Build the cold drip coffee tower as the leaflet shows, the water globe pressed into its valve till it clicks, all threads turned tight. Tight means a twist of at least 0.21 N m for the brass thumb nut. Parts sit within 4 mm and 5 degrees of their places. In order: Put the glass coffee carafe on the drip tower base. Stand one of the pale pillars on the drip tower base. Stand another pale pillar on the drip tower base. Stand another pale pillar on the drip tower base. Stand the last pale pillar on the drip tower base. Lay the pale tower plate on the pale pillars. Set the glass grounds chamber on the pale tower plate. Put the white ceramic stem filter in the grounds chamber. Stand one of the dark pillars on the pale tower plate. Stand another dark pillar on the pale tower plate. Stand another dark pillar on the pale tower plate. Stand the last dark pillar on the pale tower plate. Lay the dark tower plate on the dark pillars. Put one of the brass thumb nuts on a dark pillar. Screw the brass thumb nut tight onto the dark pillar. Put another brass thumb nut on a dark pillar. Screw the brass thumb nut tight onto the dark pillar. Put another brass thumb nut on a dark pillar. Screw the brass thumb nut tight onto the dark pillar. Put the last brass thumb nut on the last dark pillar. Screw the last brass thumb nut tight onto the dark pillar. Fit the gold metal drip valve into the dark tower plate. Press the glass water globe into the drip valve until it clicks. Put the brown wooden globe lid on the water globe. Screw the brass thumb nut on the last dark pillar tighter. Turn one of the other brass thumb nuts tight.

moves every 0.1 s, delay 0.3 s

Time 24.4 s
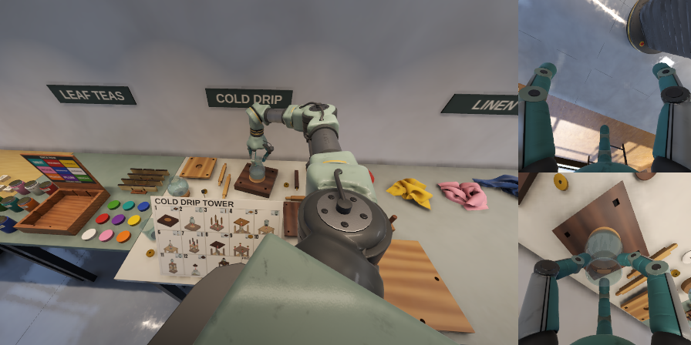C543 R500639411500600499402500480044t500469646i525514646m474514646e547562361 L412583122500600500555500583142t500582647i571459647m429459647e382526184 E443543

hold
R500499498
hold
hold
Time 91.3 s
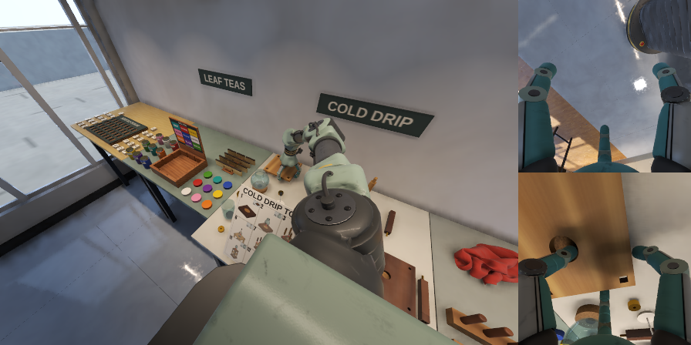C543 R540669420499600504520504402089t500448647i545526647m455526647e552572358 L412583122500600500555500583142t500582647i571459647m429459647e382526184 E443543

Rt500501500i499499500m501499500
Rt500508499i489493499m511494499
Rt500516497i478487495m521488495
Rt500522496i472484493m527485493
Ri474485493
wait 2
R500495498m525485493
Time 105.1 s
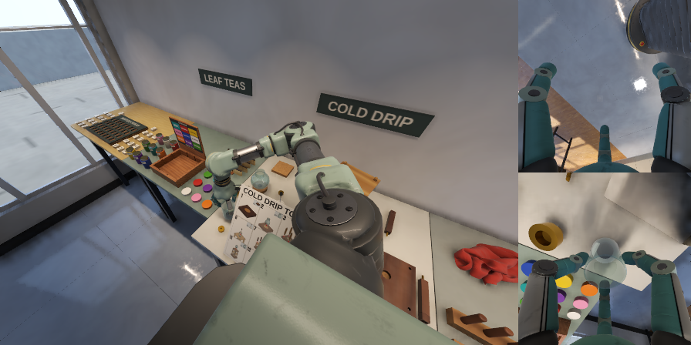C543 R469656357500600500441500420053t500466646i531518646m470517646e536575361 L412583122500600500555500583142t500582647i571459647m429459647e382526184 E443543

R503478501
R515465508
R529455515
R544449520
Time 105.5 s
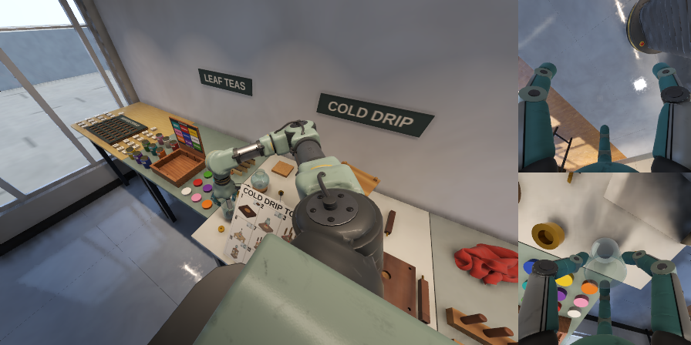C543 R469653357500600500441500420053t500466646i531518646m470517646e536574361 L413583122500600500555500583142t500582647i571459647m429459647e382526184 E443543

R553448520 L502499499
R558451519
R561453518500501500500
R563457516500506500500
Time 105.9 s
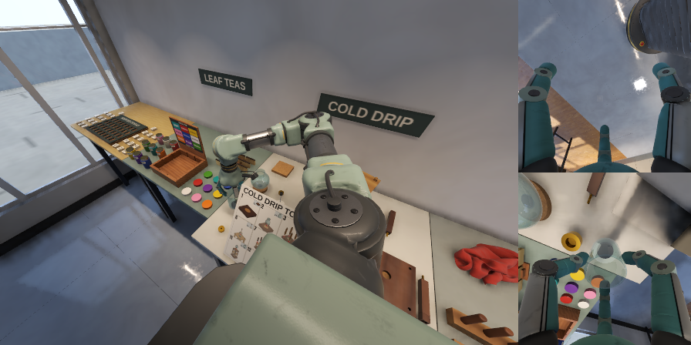C543 R478640361500600500441500420053t500466646i531518646m470517646e545567361 L413583122500600500555500583142t500582647i571459647m429459647e382526184 E443543

R565459515500512500500
R566461513500517499500
R568463513500521499500
R569465512499523499500
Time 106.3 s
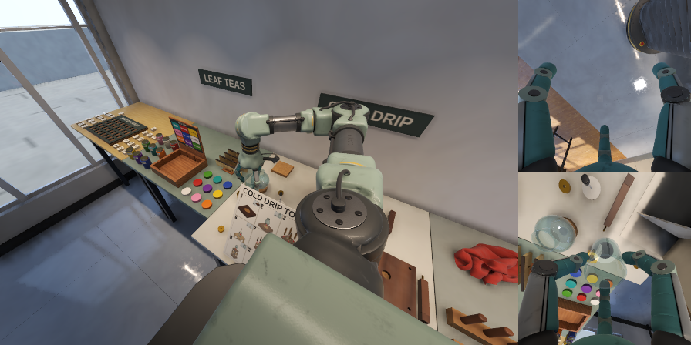C543 R497625368500600500438500422053t500466646i531518646m470517646e564559356 L412583122500600500555500583142t500582647i571459647m429459647e382526184 E443543

R570466511500524500500
R571468510500525500500e544490462
R572470509500527500500
R573472508500528500500
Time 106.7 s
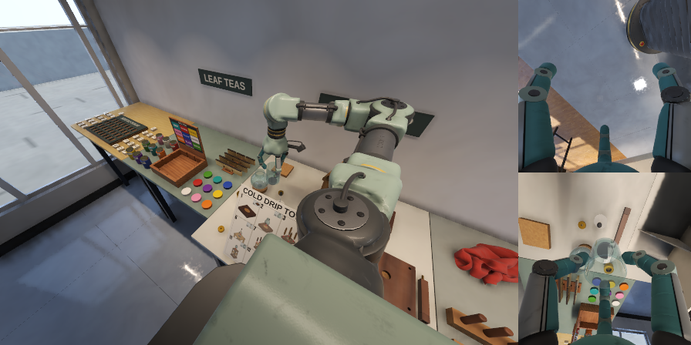C543 R519614372500600500422500438053t500466646i531518646m470517646e582553346 L412583122500600500555500583142t500582647i571459647m429459647e381526184 E443543

R573473507500530500500
R574475506500531499500e527486464
R575477505500533499500e524488465
R576480504500535499500i486493496m513494496
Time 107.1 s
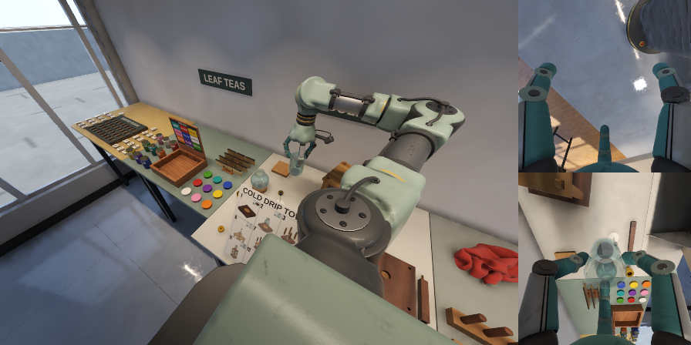C543 R542604375500600500407500464053t500466646i531518646m470517646e596549333 L412583122500600500555500583142t500582647i571459647m429459647e381526184 E443543

R576484503500537500500
R577489501500540500500
R576495498500543500500e513490473
R572507493500546499500e513497472
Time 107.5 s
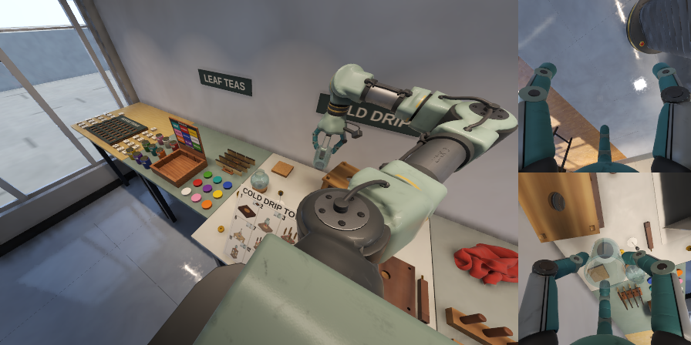C543 R566598378500600500400500501053t500466646i531519646m470518646e604545321 L412583122500600500555500583142t500582647i571459647m429459647e381526184 E443543

R564519488500547499500
R545530485500540499500
R526534484500530500500
R510526488500518500500
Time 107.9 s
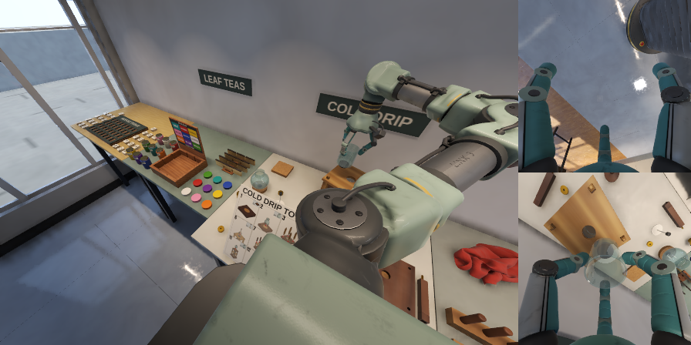C543 R590598377500600499412500548053t500467646i531519646m470518646e609542311 L412583122500600500555500583142t500582647i571459647m429459647e381526184 E443543

R503514492
hold
hold
hold
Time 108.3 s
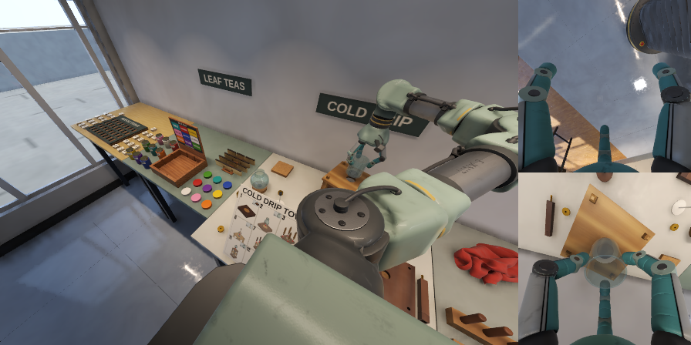C543 R599608373500600499432500574053t500467646i531519646m470518646e612544305 L412583122500600500555500583142t500582647i571459647m429459647e381526185 E443543

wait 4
R500498498
hold
hold
hold
R500501499501500500500i486492496m514494496
R500504499
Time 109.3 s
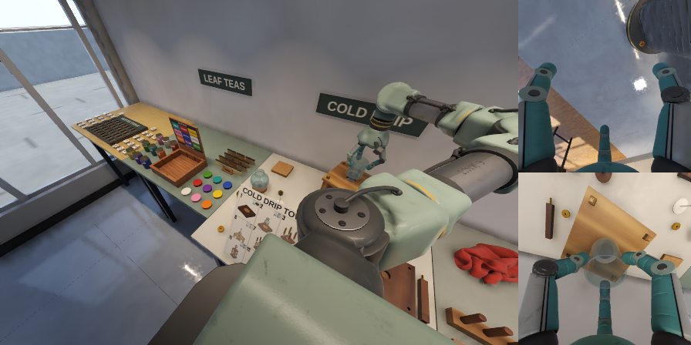C543 R599609372500600499433501574053t500467646i531519646m470518646e612544304 L412583122500600500555500583142t500582647i571459647m429459647e381526184 E443543

R500505499
hold
R501501498
hold
hold
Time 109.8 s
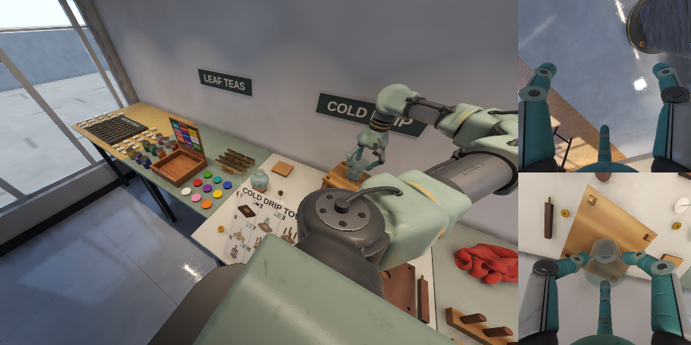C543 R599610373500600500433500574053t500467646i531519646m471518646e613545304 L412583122500600500555500583142t500582647i571459647m429459647e381526184 E443543

hold
R500499499500500499500
R500500499
R500502499e500505502
R500504499
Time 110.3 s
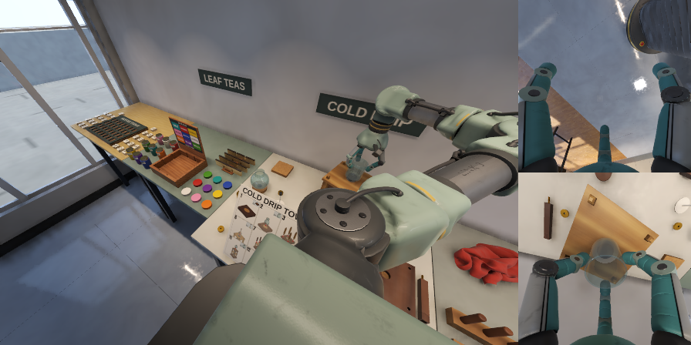C543 R599611372500600500433500574053t500467646i531519646m471518646e613545304 L412583122500600500555500583142t500582647i571459647m429459647e381526184 E443543

R500507498
R500509498
R501509498
R501506499
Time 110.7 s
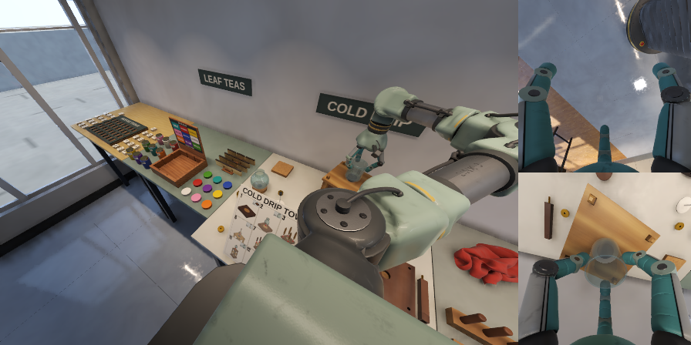C543 R599612372501600500433501574053t500467646i531519646m471518646e613546304 L412583122500600500555500583142t500582647i571459647m429459647e381526184 E443543

hold
hold
hold
R500500499t500505499i492496498m507497498
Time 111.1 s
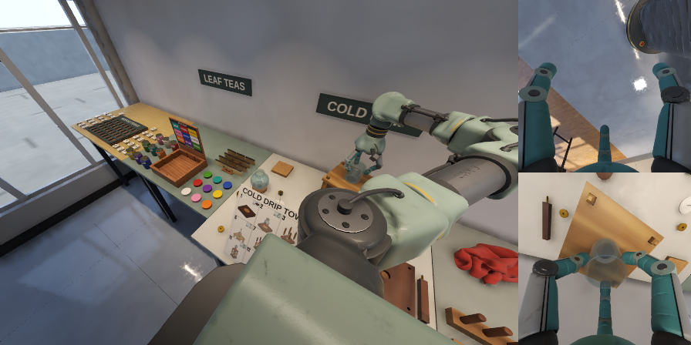C543 R599615372501600500433501574053t500467646i531519646m471518646e613548304 L412583122500600500555500583142t500582647i571459647m429459647e381526184 E443543

Rt500499500i500500501m501500500
Rt500498500i501501500m499501500
Rt500497500i502501500m498501500
Rt500497500i503502500m497502500
Rt500492500i507504500m493504500
Rt500491500i507503500m492504500
Ri505502500
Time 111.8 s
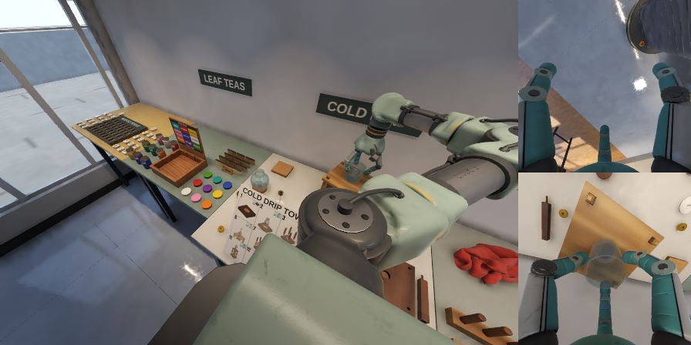C543 R599615373501600500433501574058t500464646i533520647m469519646e613549304 L412583122500600500555500583142t500582647i571459647m429459647e381526185 E443543

hold
Rm498500500
R500496499
R500492499
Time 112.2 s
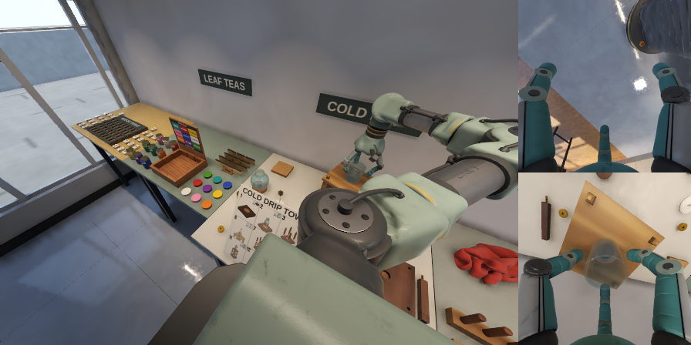C543 R599615372501600500433501574073t500456646i539523647m462523646e613549304 L412583122500600500555500583142t500582647i571459647m429459647e381526184 E443543

R500485499
R501477498
R490470499500499500500t500508500i493495500m507496500
R471464499500498500500t500512500i490494500m510494500e494478507
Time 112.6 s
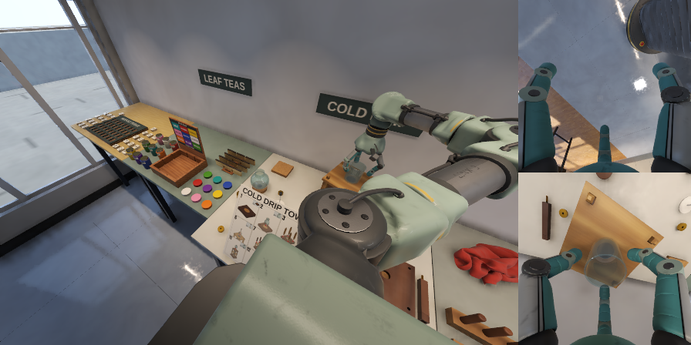C543 R599614373501600500433501574075t500455646i539523647m460523646e613548304 L412583122500600500555500583142t500582647i571459647m429459647e381526184 E443543

R451467500500496500500t500512500i490494500m510494500e491478513
R436478500500495500500t500512500i489494500m510494500e489483519
R429494499500494500500t500512500i489494500m510494500e487490525
R427509499500494501500t500504500i493496500m507496500e485498530
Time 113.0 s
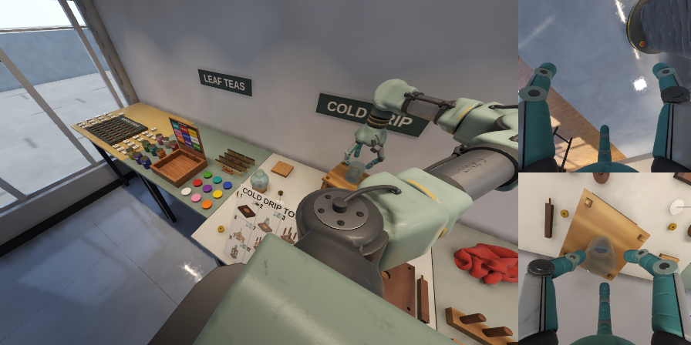C543 R594605373501600500432501574060t500463647i533519647m467519646e612542305 L412583122500600500555500583142t500582647i571459647m429459647e381526185 E443543

R429521498500494501500t500504499i495497498m505497499e483505534
R431529498500494501500t500503500i497498500m502499500e481511537
R434535497500494501500t500503499i497498499m502499499e479516539
R437541497500494501500t500505498i493496497m507496497e475518541
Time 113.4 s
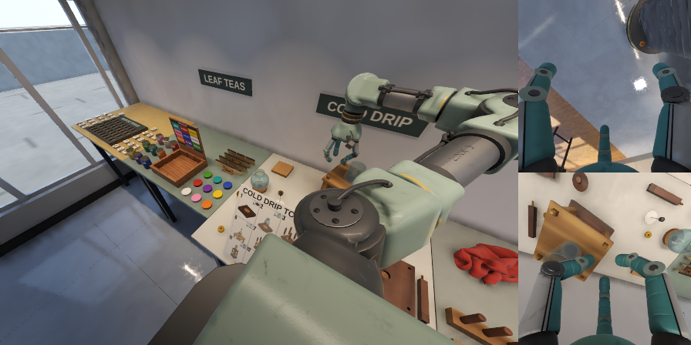C543 R572603373501600500428501569037t500474647i523513647m477513646e608538312 L412583122500600500555500583142t500582647i571459647m429459647e381526185 E443543

R440545497501494500500t500501500i499500500m501500500e473520541
R443549497501495500500t500504499i496498499m505498499e470521541
R447553497501496501500t500499501i503502502m499501502e467522540
R452557496500496501500t500501500i498499500m502499500
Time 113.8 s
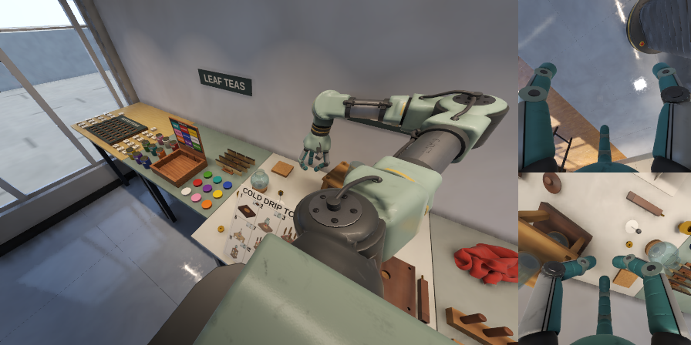C543 R550615373501600500423501564027t500478645i518510645m481511645e602542324 L412583122500600500555500583142t500582647i571459647m429459647e381526184 E443543

R461557496t500498501i503501501m498501501
R471552497t500498501i502501501
R482540498
R492523498m499500501
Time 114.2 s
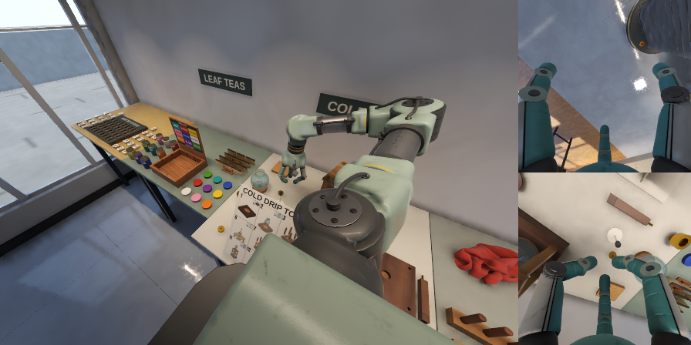C543 R533633372501600500420501560026t500479646i518510646m482511646e592549337 L412583122500600500555500583142t500582647i571459647m429459647e381526184 E443543

hold
hold
R500499499
hold
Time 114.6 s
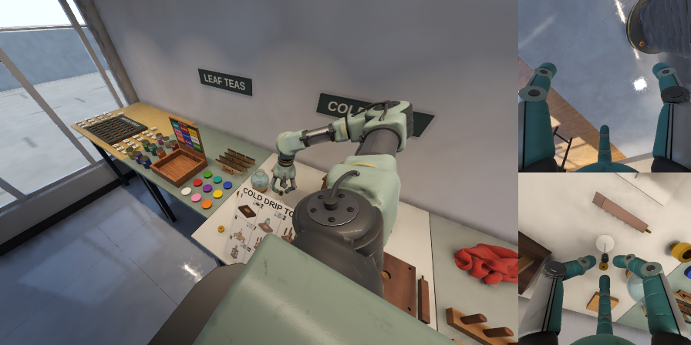C543 R527646372501600500420501560030t500477646i520511647m480512646e584554344 L412583122500600500555500583142t500582647i571459647m429459647e382526184 E443543

R500500499
R500506499
R500512500
R500515500
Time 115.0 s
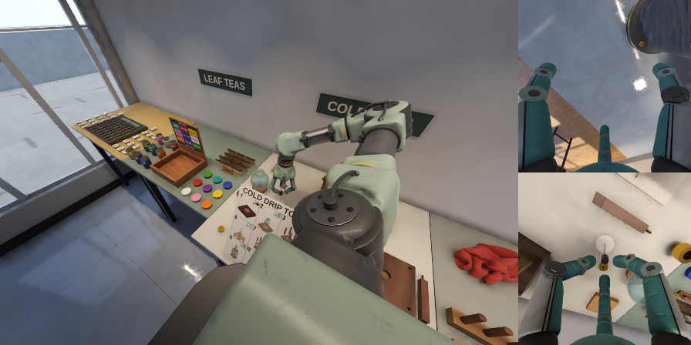C543 R527646372500600500420500560030t500477646i520511647m480511647e583554345 L412583122500600500555500583142t500582647i571459647m429459647e381526184 E443543

R500514500
R501512499
R500509499
hold
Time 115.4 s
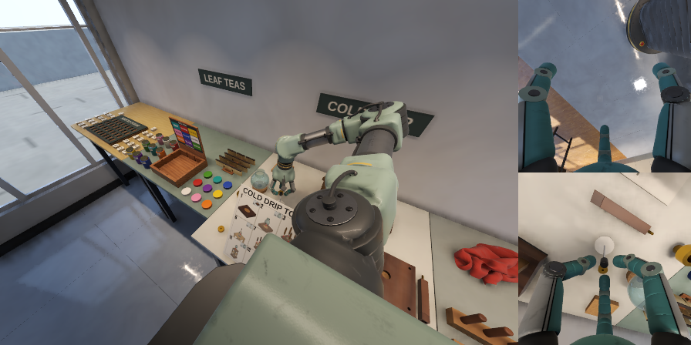C543 R527650372500600500420500560030t500477646i520511647m480511647e582555346 L412583122500600500555500583142t500582647i571459647m429459647e381526184 E443543

hold
hold
R501499499
hold
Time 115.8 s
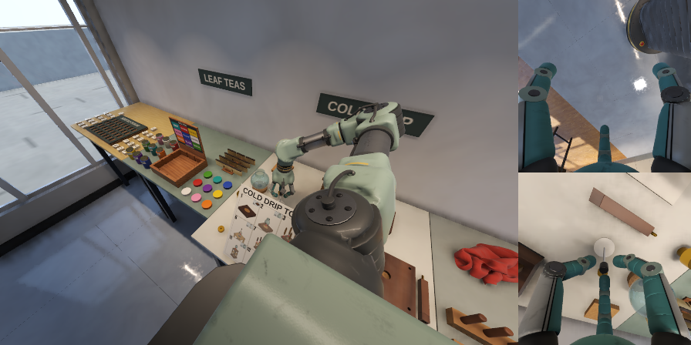C543 R527653372500600500420500560030t500477646i520511647m480511647e580556347 L412583122500600500555500583142t500582647i571459647m429459647e381526184 E443543

hold
Rt500505500i496498500m505497500
hold
Rt500505500i496497500m505497500
Rt500505500i496497500m505497500
Rt500505500i496497500m505497500
Rt500505500i495498500m505497500
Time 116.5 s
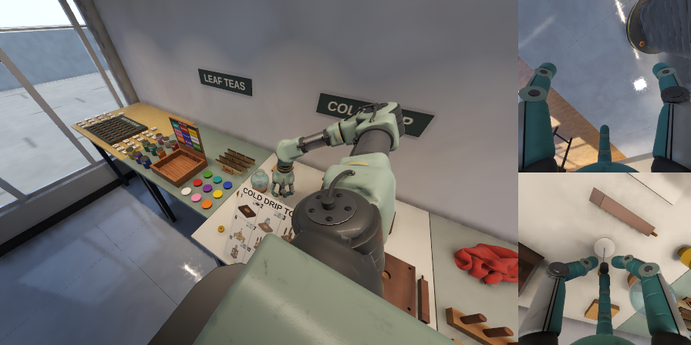C543 R527653372500600500420500560022t500481646i517510647m484509647e580556347 L412583122500600500555500583142t500582647i571459647m429459647e381526184 E443543

Rt500505500i495498500m505497500
Rt500501500i495498500m501499499
Rt500502499i497498499m504498498
Rt500505497i494496496m508495495
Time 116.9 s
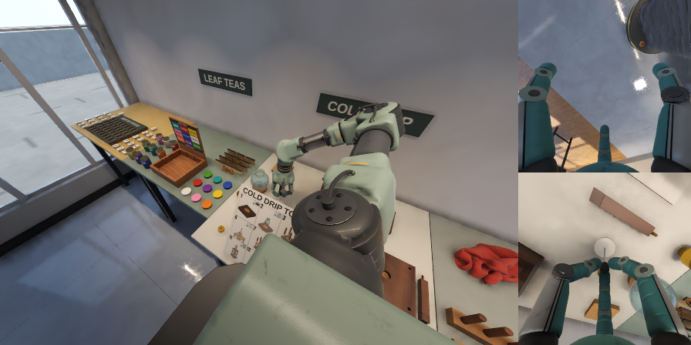C543 R527653372500600500420500560012t500486647i513507647m488507647e580556347 L412583122500600500555500583142t500582647i571459647m429459647e381526184 E443543

Ri496497496m507496496
Rt500504498
Rm506497497
Ri495498498
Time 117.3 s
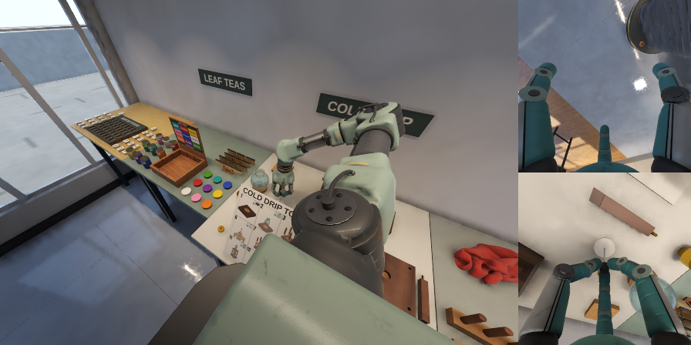C543 R527653372500600500420500560010t500487647i511506647m489506647e580556347 L412583122500600500555500583142t500582647i571459647m429459647e381526184 E443543

hold
hold
R500495499
R501491499
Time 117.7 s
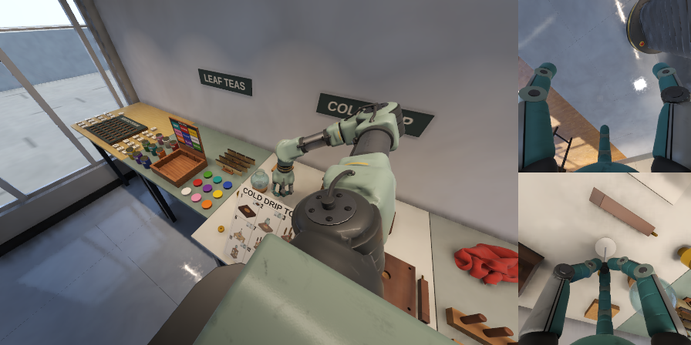C543 R527653372500600500420500560010t500487646i512507646m490506647e580556347 L412583122500600500555500583142t500582647i571459647m429459647e381526184 E443543

R501485499
R502478499
R509461499
R519445499m505496498e527486478
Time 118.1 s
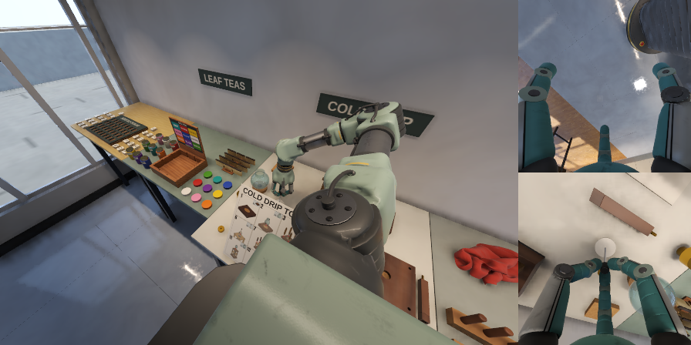C543 R527652372500600500420500560010t500487646i512507646m490506647e581555347 L412583122500600500555500583142t500582647i571459647m429459647e381526184 E443543

R529434500500503500500e534483470
R534431499500507500500
R539432499500513500500t500505498i494497497m506495496
R542433500500518499500i493496497m507495496
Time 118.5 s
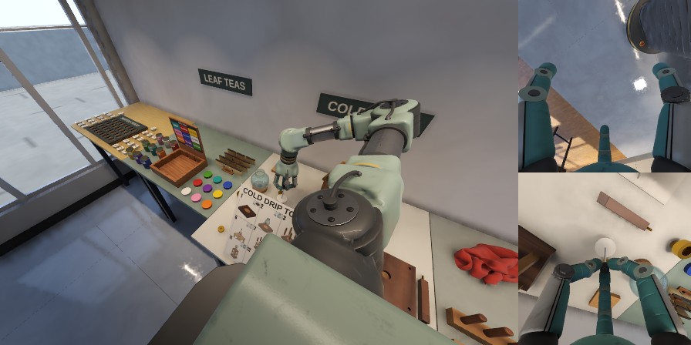C543 R531640372500600500420500560010t500487646i512507646m489506647e586552343 L412583122500600500555500583142t500582647i571459647m429459647e382526184 E443543

R545435500500523499500e524475467
R547437500499526499500e521473467
R550439499499528499500t500506497e518470466
R553441499499529499500e515468466
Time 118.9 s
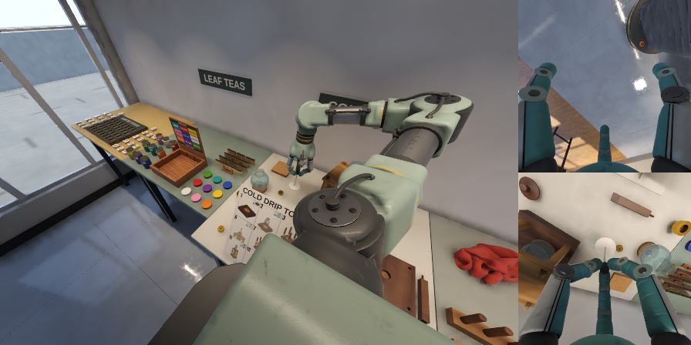C543 R543618372500600500430500571010t500487647i511506646m489506647e596545332 L412583122500600500555500583142t500582647i571459647m429459647e381526184 E443543

R556443499500529499500
R558446499500528499500
R561451499500522499500
R564457499500515499500e506478473
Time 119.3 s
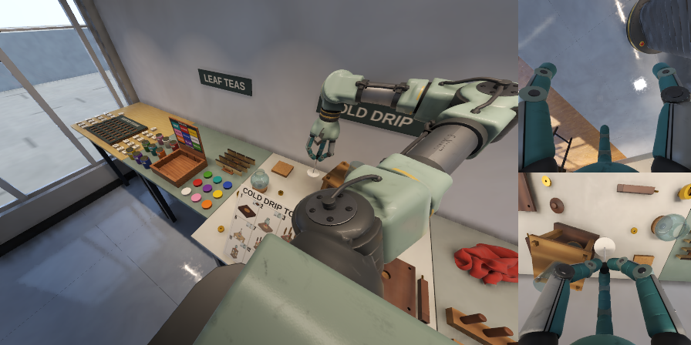C543 R559599372501600499455501589009t500487646i511506647m489506647e603536320 L412583122500600500555500583142t500582647i571459647m429459647e381526184 E443543

R569468499500509499500t500504498i496497497m505497497e508492476
R570482499
R560503499
R544518499500500500500
